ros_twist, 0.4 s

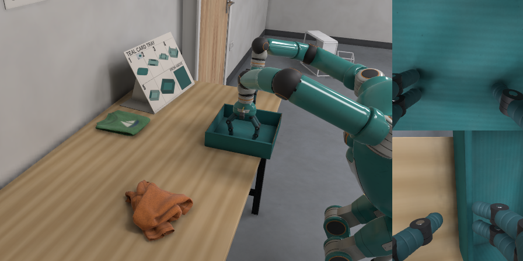R 547 -193 894, 0 23 -97, 3 97 23, 32, tips 0 -25 145, 12 24 147, -12 24 147. L 551 -16 819, -1 0 -100, 100 -2 -1, 77, tips 0 46 145, 12 -50 147, -12 -48 147. Base. Camera 375 1286 1548, 24 -84 -48, -96 -29 3

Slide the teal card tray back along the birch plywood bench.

right_twist: {linear: {x: 0.000, y: 0.000, z: 0.000}, angular: {x: 0.00, y: 0.00, z: 0.00}}
right_gripper: {position: 0.032}
right_thumb: {thumb_x: 0.000, thumb_y: 0.000, thumb_z: 0.000}
right_index: {index_x: 0.000, index_y: 0.000, index_z: 0.000}
right_middle: {middle_x: 0.000, middle_y: 0.000, middle_z: 0.000}
left_twist: {linear: {x: 0.000, y: 0.000, z: 0.000}, angular: {x: 0.00, y: 0.00, z: 0.00}}
left_gripper: {position: 0.039}
left_thumb: {thumb_x: 0.000, thumb_y: -0.046, thumb_z: -0.006}
left_index: {index_x: 0.000, index_y: 0.045, index_z: -0.002}
left_middle: {middle_x: 0.000, middle_y: 0.038, middle_z: -0.003}
cmd_vel: {linear: {x: 0.032, y: 0.000}, angular: {z: 0.000}}
